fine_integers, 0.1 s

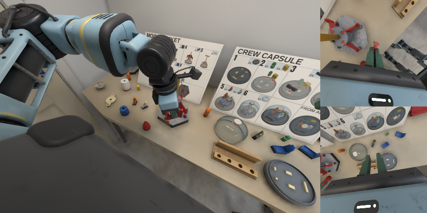R 548 -240 248, 26 1 -96, 0 -100 0, 18. L 423 108 138, 12 -24 -96, -88 -48 1, 3. Base. Camera 196 38 444, 57 32 -75, 49 -87 0
54824,-23978,24817,-31086,-41,-4152,1787,42336,10796,13768,25634,-15132,3475,287,0,0,0

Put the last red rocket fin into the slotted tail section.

54841,-23991,24757,-31097,-37,-4133,1787,42750,16384,14871,22851,-18701,2967,12,-13,9,0
